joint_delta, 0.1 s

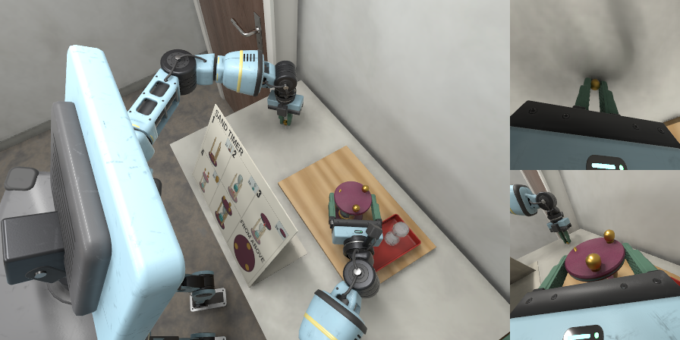R joints 83 -1 -56 57 -67 38 112, 613 188 133, 16 98 -14, 99 -17 -1, 95. L joints 112 72 -101 78 -88 76 -110, 487 564 22, 0 0 -100, 91 -42 0, 16. Torso joints 422. Base. Camera 402 -124 886, -4 50 -86, 99 -9 -10

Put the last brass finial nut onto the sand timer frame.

R500500499500499500501489 L518506511510497527552490 B500500500
